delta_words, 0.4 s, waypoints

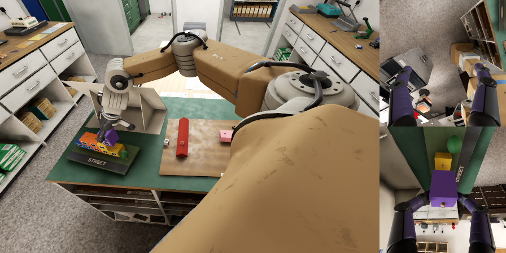R -329 500 403, -48 87 13, -26 0 -97, 42, tips 0 -29 146, 0 30 146. L -542 36 -226, 0 100 0, 56 0 83, 126, tips 0 75 146, 0 -74 147. Base. Head -56 49. Camera 665, 0 75 66, 100 0 0

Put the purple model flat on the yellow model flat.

R right 3 down 14 away 2 tipaway 0 close 15t500518495i500474492 L right 0 tipaway 0 B500500500
